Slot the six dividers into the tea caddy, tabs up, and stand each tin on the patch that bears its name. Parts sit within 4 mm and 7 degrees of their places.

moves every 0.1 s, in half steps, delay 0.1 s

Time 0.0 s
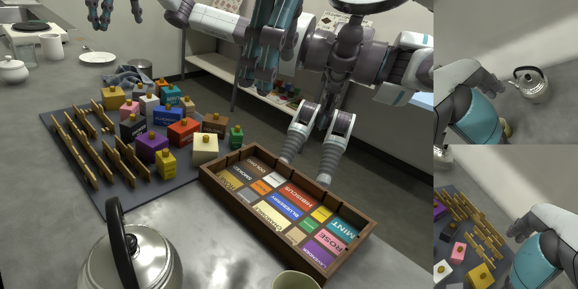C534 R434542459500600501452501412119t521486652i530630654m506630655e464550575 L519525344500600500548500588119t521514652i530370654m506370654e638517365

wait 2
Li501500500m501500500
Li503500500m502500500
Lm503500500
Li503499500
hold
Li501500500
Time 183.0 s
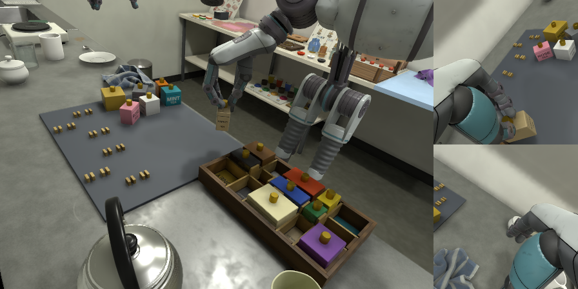C534 R412542523500600500424500435119t521486652i530630654m506630655e496532622 L511567398499600498599501513006t521457653i534431655m508430654e636506347

L554500396503536500500
L554502396501538498500
L551500396501538498500
L553502397501536498500
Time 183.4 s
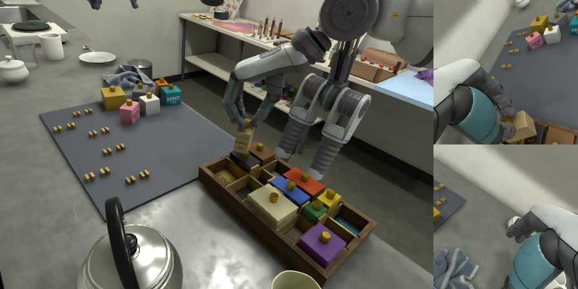C534 R412542523500600501424500435119t521486652i530630654m506630655e496532622 L522567376498600499599502485006t521457653i534431655m508430654e657501346

L553502397500534500500
L553500397500534500500e538498505
L554502396501534498500e526500504
L553504397500532500500e515504503
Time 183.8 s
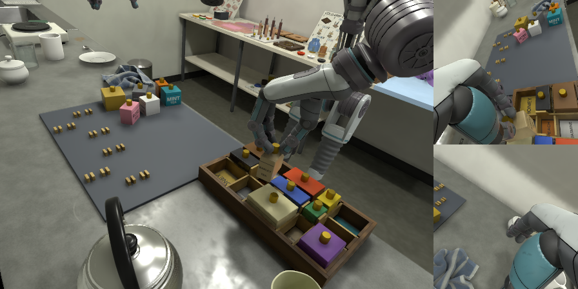C534 R412542523500600501424500435119t521486652i530630654m506630655e496531622 L534567355498600500592502461006t521457653i534431655m508430654e669501347

L549514405498530499500
L542522415500526497500
L528528444500516497500
L514528471500508497500
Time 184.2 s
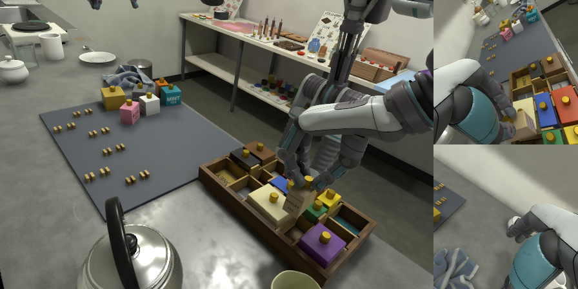C534 R412542523500600501424501435119t521486652i530630654m506630655e496531622 L544570336498600501583503444006t521457653i534431655m508430654e671502348

L504522491
L501516498
L500508500
hold
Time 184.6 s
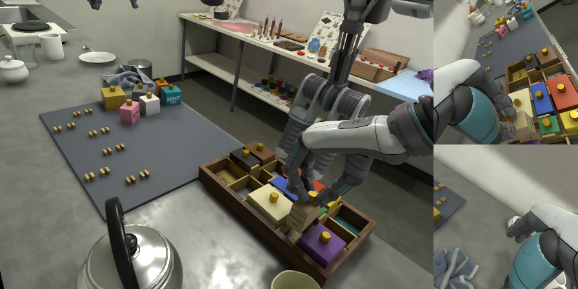C534 R412542523500600501424501435119t521486652i530630654m506630655e496531622 L545574333498600501582502442006t521457653i534431655m508430654e670504348

hold
L499500502500506500500
L496502505500512500500
L495504504500510500500
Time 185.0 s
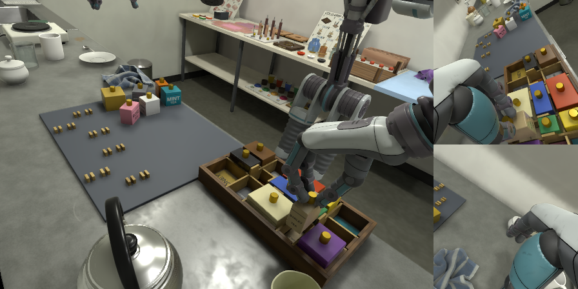C534 R412542523500600501424501435119t521486652i530630654m506630655e496531622 L545574334498600501580502440006t521457653i534431655m508430654e670505348

L498506503
L499514502
L502524501e497502500
L500530500e496504499
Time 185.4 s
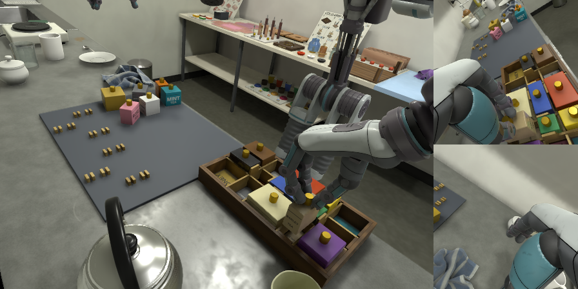C534 R412542523500600501424501435119t521486652i530630654m506630655e496531622 L545576334499600501578502437006t521457653i534431655m508430654e668506348

L498532499e497508500
L500540500e496514502
L500536500e496512502
L500530500
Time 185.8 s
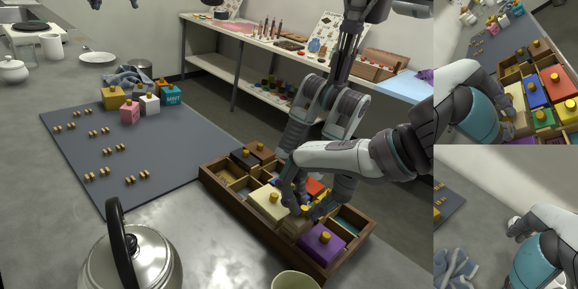C534 R412542523500600501424501435119t521486652i530630654m506630655e496531622 L545584334499600501578502437006t521457653i534431655m508430654e667508348

L502528501
L500514500
hold
hold
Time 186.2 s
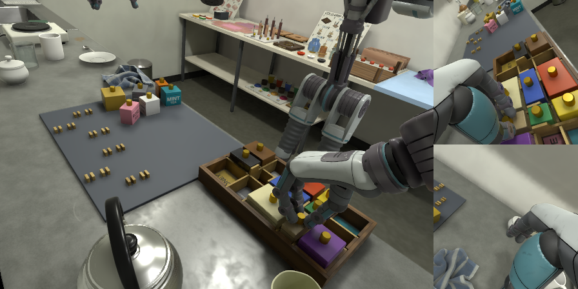C534 R412542523500600501424501435119t521486652i530630654m506630655e496531622 L545588334499600501578502437006t521457653i534431655m508431654e666509348

Lt500494498i500503499m500503499
Lt500498500i500501500m500501500
Lt500501500i500499500m500499500
hold
Lt500501500i500499500m500499500
Lt500501500i500499500m500499500
L500496500t500503500i500496500m500496500
L500490500t500507500i500490500m500490500
L500478500t500508500i500489500m500488500
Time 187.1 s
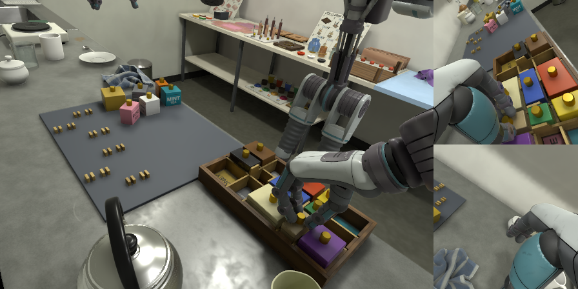C534 R412542523500600501424501435119t521486652i530630654m506630655e496531622 L545588334499600501578502437011t521460653i534429655m509428654e666509348

L499468502t500505500m500492500
L492464507500498500500t500501500m500497500
L484464515500496500500
L465470534500492500500e488486496
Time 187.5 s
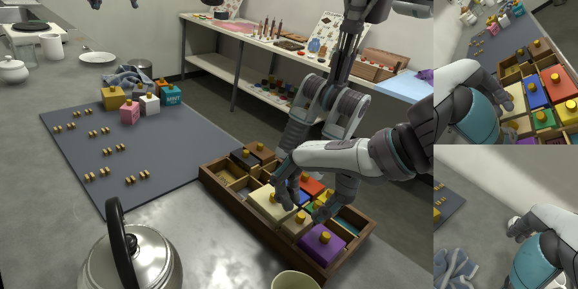C534 R412542523500600501424501435119t521486652i530630654m506630655e496531622 L544582335498600501578502438029t521467653i534418655m509418654e667508348

L447476553500490500500e476488495
L432486569500486500500e465494494
L425494576500484500500e456498495
L419498580500482500500e449498495
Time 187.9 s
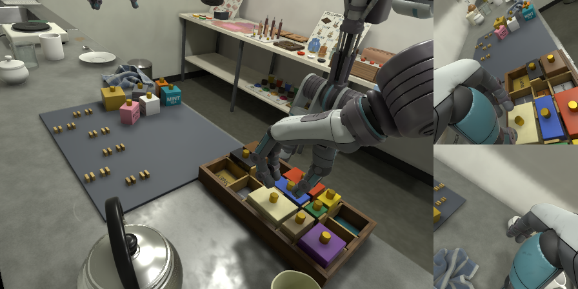C534 R412542523500600501424501435119t521486652i530630654m506630655e496531622 L534577344499600501583501444028t521466653i534418655m509418654e662505347

L419498580500480503500e445498497
L421502578500480503500e441498496
L421500578499480502500e436494500
L421502581500480500500e429496503
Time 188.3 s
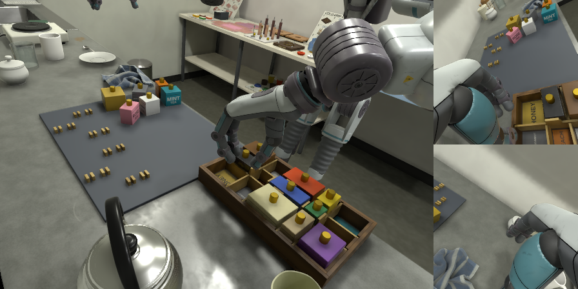C534 R412542523500600501424501435119t521486652i530630654m506630655e496531622 L517577361499600500590501456028t521466653i534418655m509418654e651505346

L419496580499480502500e425494505
L421502581500478500500e421496507
L421502581499478502500e419500510
L419498580499478502500e415500515
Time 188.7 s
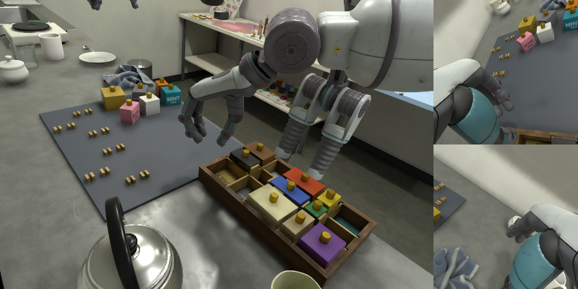C534 R412542523500600501424501435119t521486652i530630654m506630655e496531622 L500577377499600500595501470028t521466653i534418655m509418654e634504347

L422502579500478500500e411504520
L421500578500480500500e408508524
L421500578499480502500e407510529
L419502580499478502500e405512535
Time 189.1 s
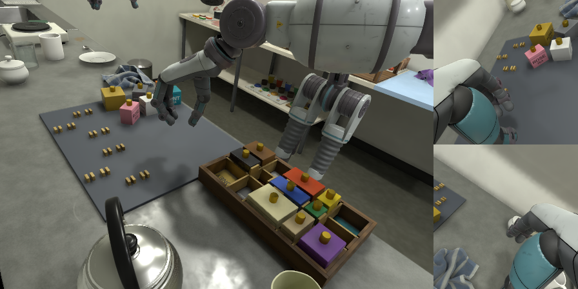C534 R412542523500600501424501435119t521486652i530630654m506630655e496531622 L483577394500600500599500485028t521466653i534418655m509418654e615504351

L419500580499478502500e405514542
L419498580499480502500e403514548
L421502578499482502500e404514554
L422506579500482500500e405514559
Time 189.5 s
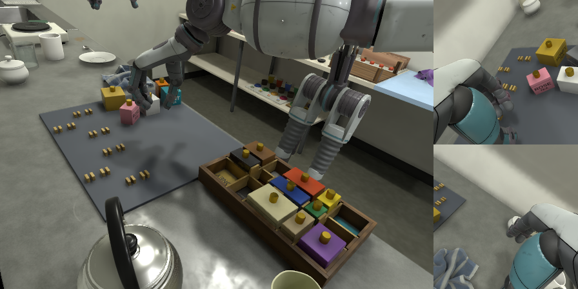C534 R412542523500600501424501436119t521486652i530630654m506630655e496531622 L466576410499600500600501500028t521466653i534418655m509418654e595506359

L422504577500482500500e407512563
L428510571497484500500e416514565
L439522560497486500500e429518560
L462522539
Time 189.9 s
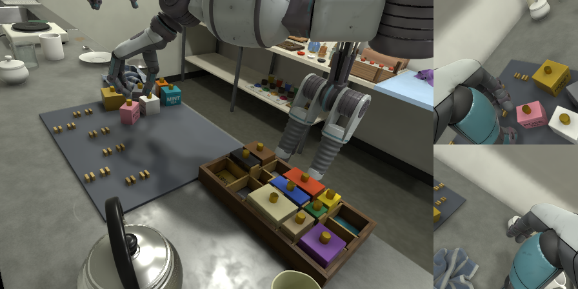C534 R412542523500600501424501436119t521486652i530630654m506630655e496531622 L449578426500600500599500513028t521466653i534418655m509418654e575509372

L481522519499496502500
L495518504
L500514500
hold
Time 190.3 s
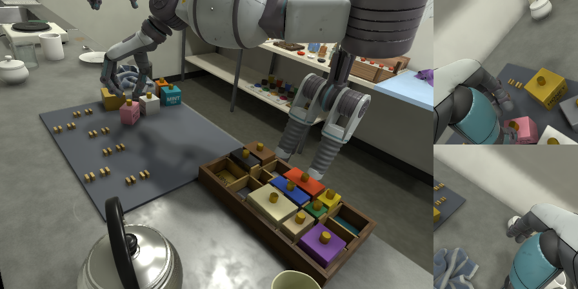C534 R412542523500600501424501435119t521486652i530630654m506630655e496531622 L443582432499600499599501517028t521466653i534418655m509418654e569512378

hold
hold
hold
L500514497t500498500i500503500m501501500
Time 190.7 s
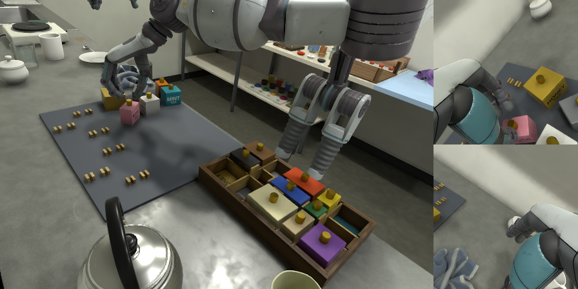C534 R412542523500600501424501435119t521486652i530630654m506630655e496531622 L444582432499600499599501517028t521466653i534418655m509418654e569512378

L501528496t500495500i500506500m501505500
L502530497t500495500
L500520500t500495500i500506500m500505500
L500510500t500496500i500506500m500505500
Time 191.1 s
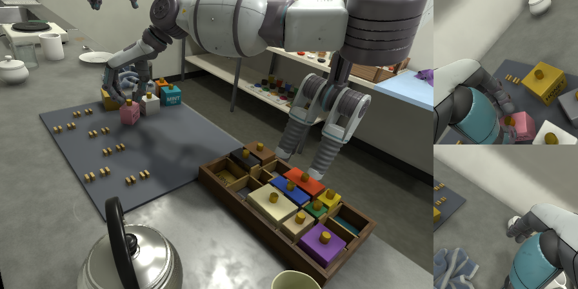C534 R412542523500600501424501435119t521486652i530630654m506630655e496531622 L444587431499600499599501517020t521462653i534423655m509421654e569515378

Lt500496500i500506500m500505500
Lt500496500i500506500m500505500
Lt500501500i500500499m500505500
Lt500501500m500505500
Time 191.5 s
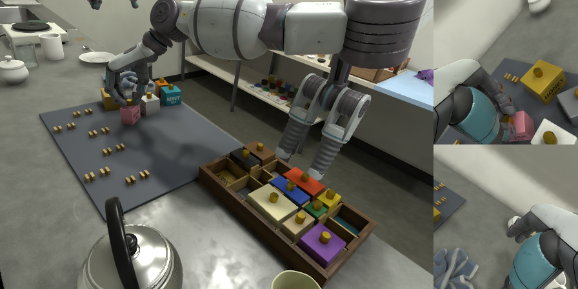C534 R412542523500600501424501435119t521486652i530630654m506630655e496531622 L444588431499600499599501517011t521459653i534428655m509427654e569516378

Lm500505500
Lt500495499i499503500m499500499
Lt501492498i499505500m499500499
hold
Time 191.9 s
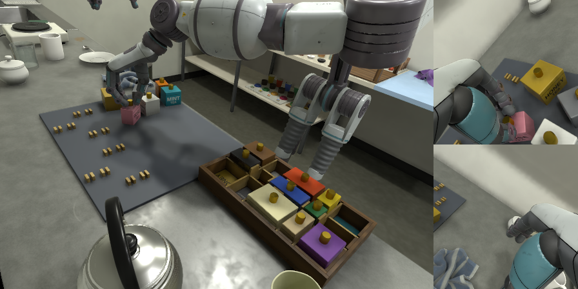C534 R412542523500600501424501435119t521486652i530630654m506630655e496531622 L444588431499600499599501517010t521460654i534428654m509431655e569516378

Lt500495499
L500496500t500494499m500502499
L500488500i499504499m500503499
L500468500e498478496
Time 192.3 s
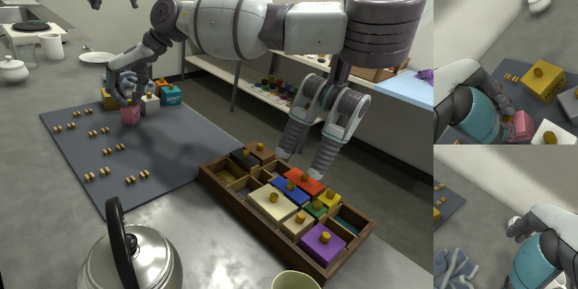C534 R412542523500600501424501435119t521486652i530630654m506630655e496531622 L444588431499600499599501517008t521458653i534430655m509430654e569516378

L500448500t501493498i499505498e498466493
L503432500m500503499e500460490
L509430494501498498500e506462485
L523438482501494498500t500492498e519466477
